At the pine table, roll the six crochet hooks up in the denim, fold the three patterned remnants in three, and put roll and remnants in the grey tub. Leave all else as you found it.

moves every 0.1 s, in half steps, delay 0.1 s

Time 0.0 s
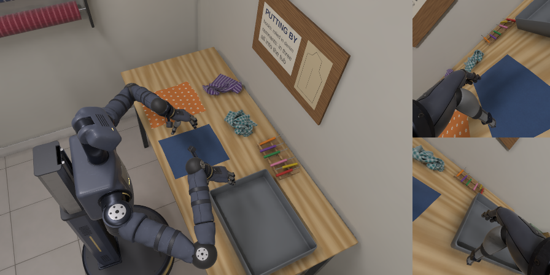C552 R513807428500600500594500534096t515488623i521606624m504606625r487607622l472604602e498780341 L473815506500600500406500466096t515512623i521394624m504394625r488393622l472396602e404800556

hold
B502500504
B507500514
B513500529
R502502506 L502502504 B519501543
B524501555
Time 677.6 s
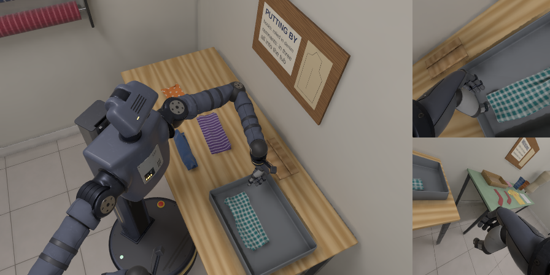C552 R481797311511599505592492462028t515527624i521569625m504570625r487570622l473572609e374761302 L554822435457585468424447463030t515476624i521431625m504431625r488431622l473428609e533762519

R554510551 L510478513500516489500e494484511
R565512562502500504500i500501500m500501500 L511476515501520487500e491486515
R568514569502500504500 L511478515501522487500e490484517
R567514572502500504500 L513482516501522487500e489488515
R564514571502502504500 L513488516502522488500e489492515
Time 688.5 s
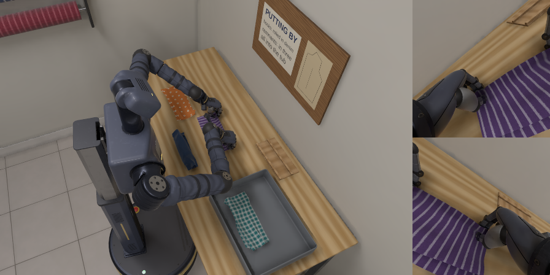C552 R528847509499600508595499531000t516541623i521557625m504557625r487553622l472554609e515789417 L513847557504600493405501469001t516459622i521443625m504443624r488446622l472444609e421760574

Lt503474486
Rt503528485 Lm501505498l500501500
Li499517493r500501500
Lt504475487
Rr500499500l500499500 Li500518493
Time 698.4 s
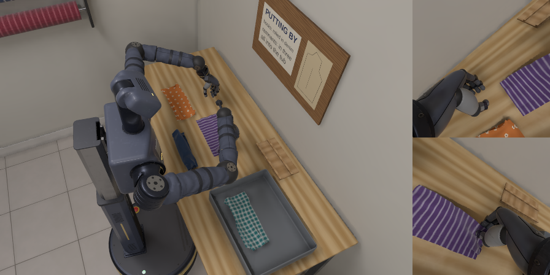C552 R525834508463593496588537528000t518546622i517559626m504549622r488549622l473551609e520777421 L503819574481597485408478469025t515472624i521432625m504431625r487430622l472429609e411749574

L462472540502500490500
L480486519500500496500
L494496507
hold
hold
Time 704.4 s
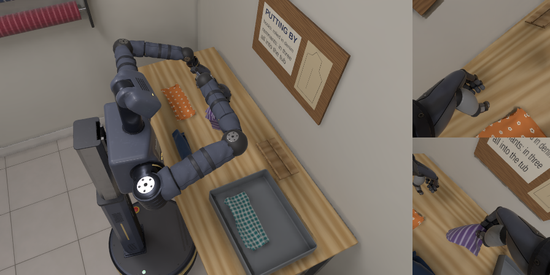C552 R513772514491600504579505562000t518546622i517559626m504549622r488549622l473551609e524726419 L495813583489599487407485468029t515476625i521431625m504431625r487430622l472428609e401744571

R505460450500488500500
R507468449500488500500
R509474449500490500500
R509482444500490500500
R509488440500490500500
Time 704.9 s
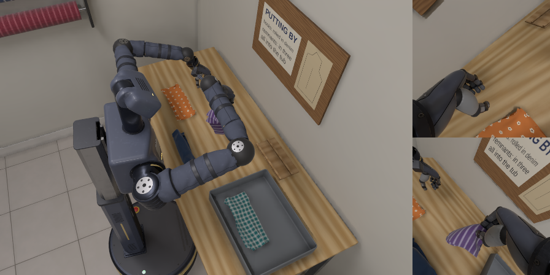C552 R515762500492600503572503569000t518546622i517559626m504549622r488549622l473551609e528720405 L495813583489599487407485468029t515476625i521431625m504431625r487430622l472428609e401743571

R512492434500488500500
R512494430500488500500
R515496427500488500500
R516496424500488500500
R515494422500488500500
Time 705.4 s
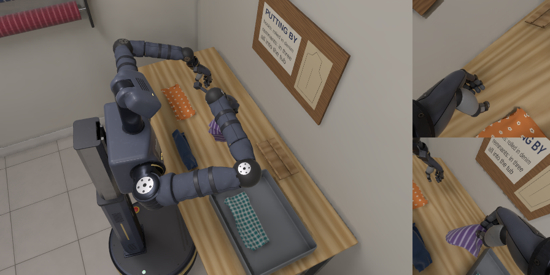C552 R518760482492600503564502576000t518546622i517559626m504549622r488549622l473551609e532723385 L495813583489599487407485468029t515476625i521431625m504431625r487430622l472428609e401743571

R514496420500490500500
R515496422500490500500
R515498422498488501500
R514498425498488501500
R514498429500488500500
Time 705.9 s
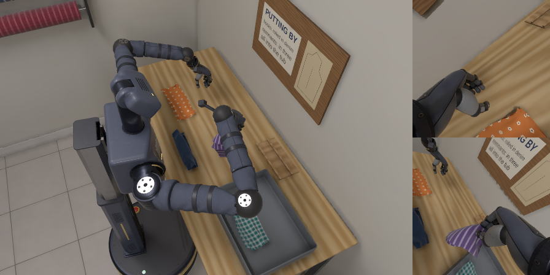C552 R522759461492600503556502583000t518546622i517559626m504549622r488549622l473551609e531729362 L495813583489599487407485468029t515476625i521431625m504431625r487430622l472428609e401743571

R512498434500488500500
R512500436498490501500
R511502439498490501500
R511506439498490501500
R511506437498490501500
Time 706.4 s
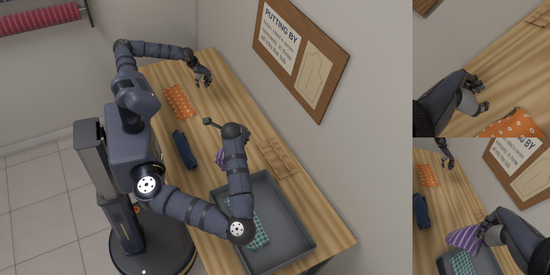C552 R526759443492600502547502588000t518546622i517559626m504549622r488549622l473551609e524735343 L495813583489599487407485468029t515476625i521431625m504431625r487430622l472428609e401743571

R511508437496492502500
R509510444496492502500
R508512451498490501500e469510461
R507514460498490501500 L500500500
R507514469498492501500
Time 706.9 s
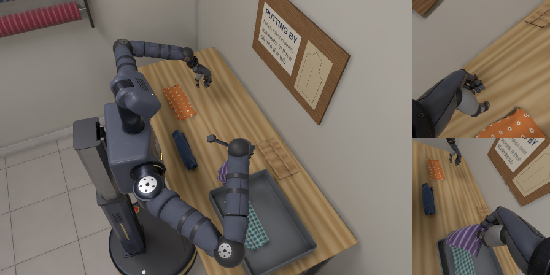C552 R528762427491600499539504592000t519546622i517559626m504549622r488549622l473551609e515740330 L495813583489599487407485468029t515476625i521431625m504431625r487430622l472428609e401744571

R502518480498494501500
R502522488496496502500
R501526493
R501530493498498501500
R500536494498498501500
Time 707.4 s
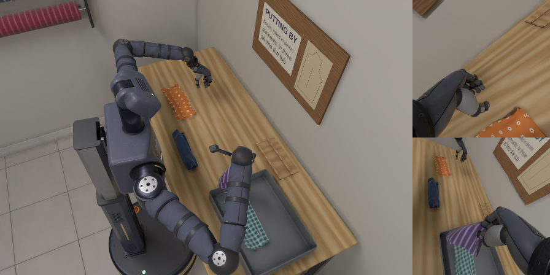C552 R529767422491600497534506594000t519546622i517559626m504549622r488549622l473551609e512743326 L495813583489599487407485468029t515476625i521431625m504431625r487430622l472428609e401744571

R498538496498498501500
R499532498
R499524498
hold
hold
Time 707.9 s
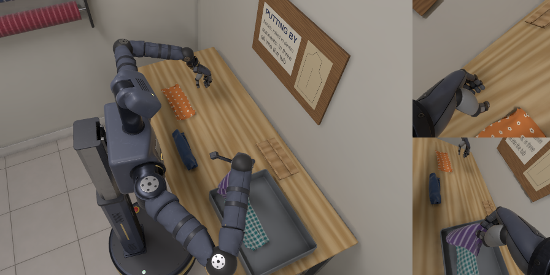C552 R529776421490599495533508594000t519546622i517559626m504549622r488549622l473551609e510746324 L495813583489599487407485468029t515476625i521431625m504431625r487430622l472428609e401744571

R500500500
hold
hold
hold
hold
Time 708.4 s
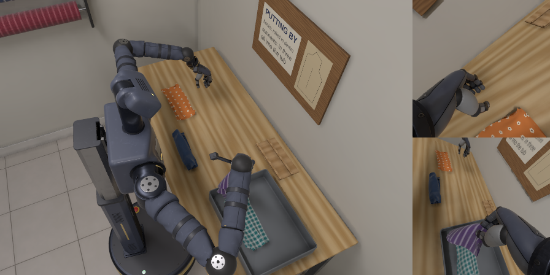C552 R529777421490599495533508594000t519546622i517559626m504549622r488549622l473551609e510746324 L495813583489599487407485468029t515476625i521431625m504431625r487430622l472428609e401744571

hold
hold
hold
hold
hold
hold
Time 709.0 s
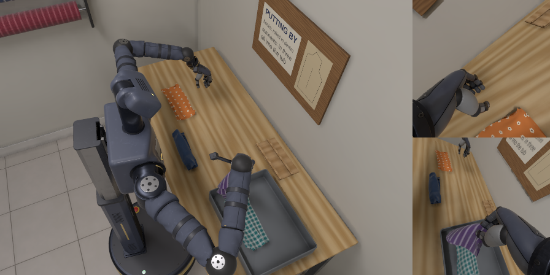C552 R529776421490599495533508594000t519546622i517559626m504549622r488549622l473551609e510746324 L495813583489599487407485468029t515476625i521431625m504431625r487430622l472428609e401744571

hold
hold
R500508500498500501500
R502518499
R506528498496500502500
R508534494496502502500
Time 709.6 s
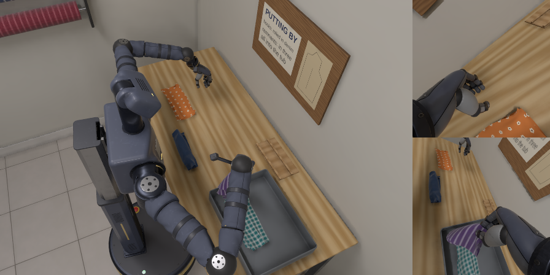C552 R529779420490599494533509594000t519546622i517559626m504549622r488549622l473551609e511747324 L495813583489599487407485468029t515476625i521431625m504431625r487430622l472428609e401744571

R512534488496506502500
R515530483494512502500
R514526477494514502500
R516526472494514502500
R517526469494516502500e483498485
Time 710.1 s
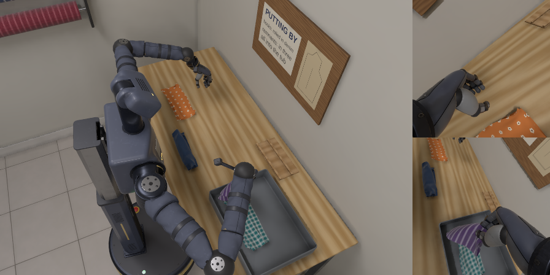C552 R533787416487599491541514590000t519546622i517559626m504549622r488549622l473551609e509749323 L495813583489599487407485468029t515476625i521431625m504431625r487430622l472428609e401744571

R518526471493516503500
R516524472493518503500
R517526473493522503500
R517526473495522504500
R515526474495522504500
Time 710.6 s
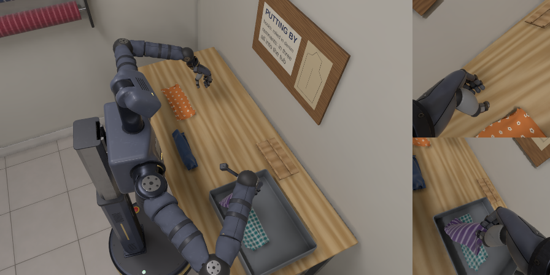C552 R538795408482597488556521581000t519546622i517559626m504549622r488549622l473551609e506750320 L495813583489599487407485468029t515476625i521431625m504431625r487430622l472428609e401743571

R515524474493522505500
R517524473493522505500
R516526472493524505500
R514528472493526505500
R514526472495526504500
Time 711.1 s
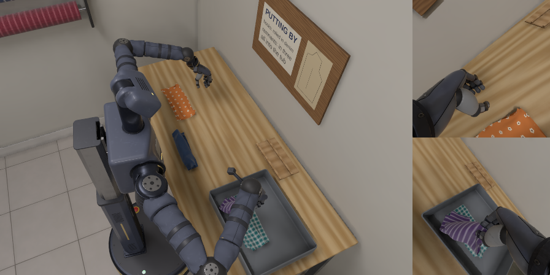C552 R542802401474596487570528565000t518546622i517559626m504549622r488549622l473551609e503751318 L495813583489599487407485468029t515476625i521431625m504431625r487430622l472428609e401743571

R514526472495526504500
R514526472496526506500
R514526472496526506500
R510522478497520503500
R506516484497514503500
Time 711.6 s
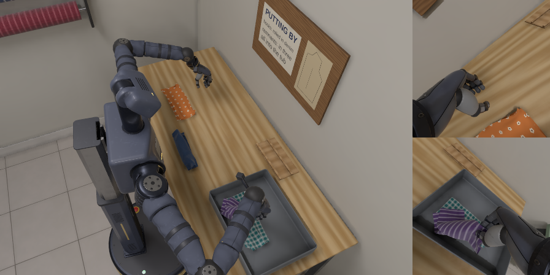C552 R545809393466594491582534545000t518546622i517559626m504549622r488549622l473551609e501752317 L495813583489599487407485468029t515476625i521431625m504431625r487430622l472428609e401743571

R503508492498508501500
hold
R500498500
hold
hold
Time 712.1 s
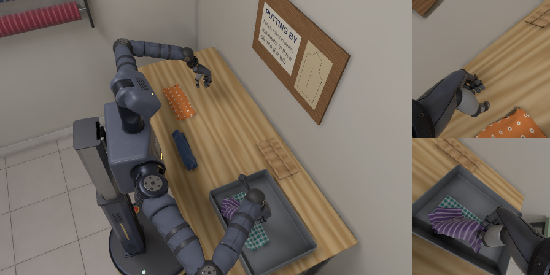C552 R546810392465593492584535541000t518546622i517559626m504549622r488549622l473551609e501753316 L495813583489599487407485468029t515476625i521431625m504431625r487430622l472428609e401743571

R500500500
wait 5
R498494505500494500500
R496488510502486499500
R492480516505478496500
R489476520504472494500
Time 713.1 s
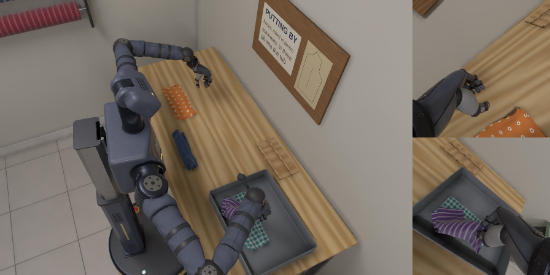C552 R545809393467594490581534547000t519546622i517559626m504549622r488549622l473551609e501753317 L495813583489599487407485468029t515476625i521431625m504431625r487430622l472428609e401743571

R488474522504468494500
R487474525505468496500
R485474526505468496500
R487474525507468495500e509488507
R487472527507468495500
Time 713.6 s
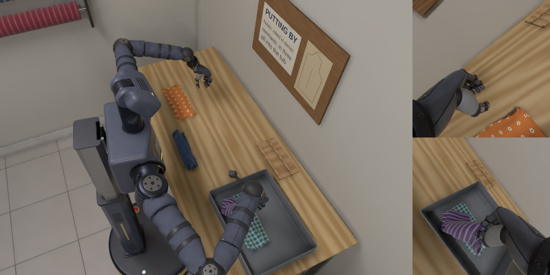C552 R542802400475596485565527571000t519546622i517560626m504549622r488549622l473551609e502752317 L495813583489599487407485468029t515476625i521431625m504431625r487430622l472428609e401743571

R486472528507470495500
R485472530507470497500
R483472531507468497500
R483470531507468497500
R483472531507468497500
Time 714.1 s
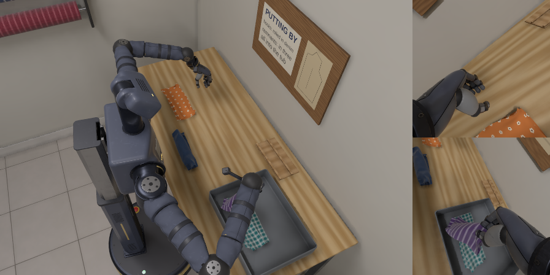C552 R538794408484598486542520588000t519547622i517560626m504549622r488549622l473551609e505750320 L495813583489599487407485468029t515476625i521431625m504431625r487430622l472428609e400744571

R483472531507470497500
R485474530510470498500
R486476528508468499500
R487480525508470499500
R489484520506476500500
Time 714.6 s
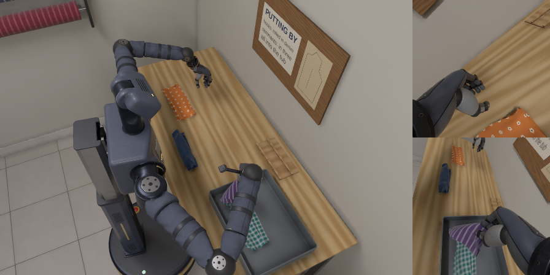C552 R534787416490599489515512598000t519547622i517560626m504549622r488549622l473551609e510750324 L495813583489599487407485468029t515476625i521431625m504431625r487430622l472428609e400744571

R493490514504482500500
R496496506
R498500501500498500500
hold
hold
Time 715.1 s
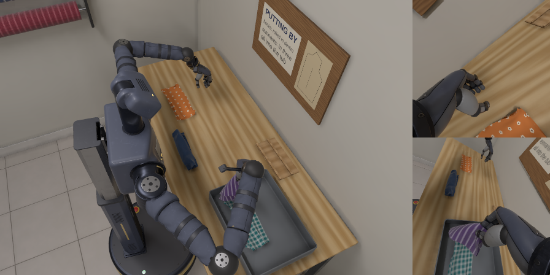C552 R533785419492599491504510599000t519547622i517560626m504549622r488549622l473551609e512750326 L495813583489599487407485468029t515476625i521431625m504431625r487430622l472428609e400744571

hold
hold
hold
hold
hold
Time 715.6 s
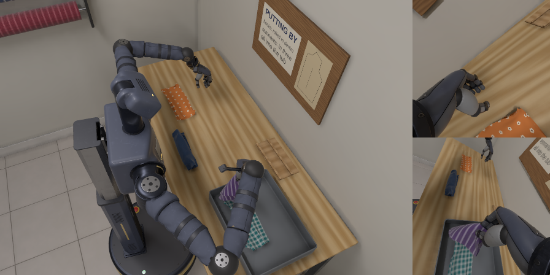C552 R533785419492599490504510599000t519547622i517560626m504549622r488549622l473551609e512750326 L495813583489599487407485468029t515476625i521431625m504431625r487430622l472428609e400744571

hold
hold
hold
hold
hold
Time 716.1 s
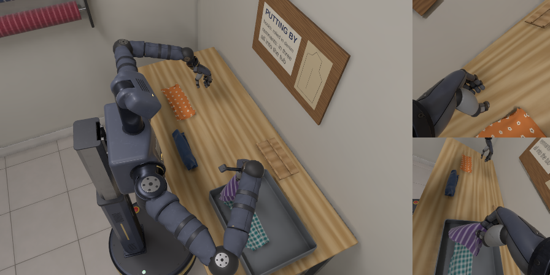C552 R533785419492599490504510599000t519547622i517560626m504549622r488549622l473551609e512750326 L495813583489599487407485468029t515476625i521431625m504431625r487430622l472428609e400744571

hold
hold
hold
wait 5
R498492501500498500500e501488502 Le503486501
R495484504
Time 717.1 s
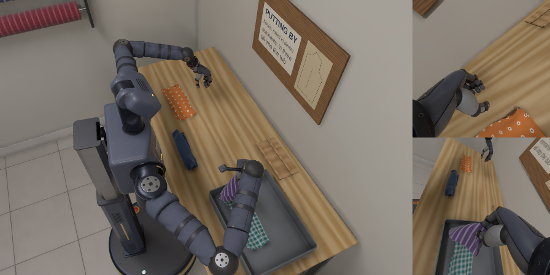C552 R533785419492599490504510599000t519547622i517560626m504549622r488549622l473551609e512750326 L495813583489599487407485468029t515476625i521431625m504431625r487430622l472428609e400744571

R494478507500498500500
R492478508
R494480507500498500500
R493488503
R494492500
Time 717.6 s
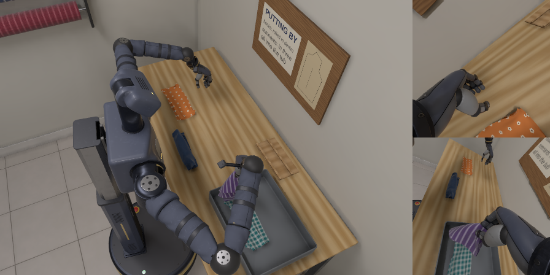C552 R531780420492599490502510599000t519547622i517560626m504549622r488549622l473551609e514747327 L495813583489599487407485468029t515476625i521431625m504431625r487430622l472428609e401742571

R496498500
R499508498
R502520495
R506526489
R508526484498500501500
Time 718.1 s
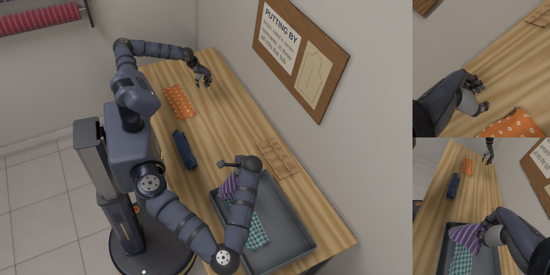C552 R531781420492599490502510599000t519547622i517560626m504549622r488549622l473551609e513748327 L495813583489599487407485468029t515476625i521431625m504431625r487430622l472428609e401742571

R513526479496500500500
R516526476496500500500
R520524474496500500500
R521524472496500500500
R521526472494500500500
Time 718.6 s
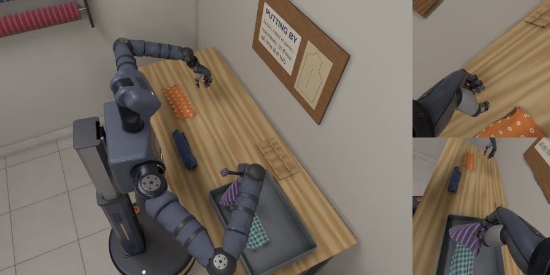C552 R534788414492599487502513599000t519547622i517560626m504549622r488549622l473551609e511750324 L495813583489599487407485468029t515476625i521431625m504431625r487430622l472428609e401742571

R520526474494502500500
R519524477494504500500
R519524477494504500500
R520524474495504498500
R520524474495504498500
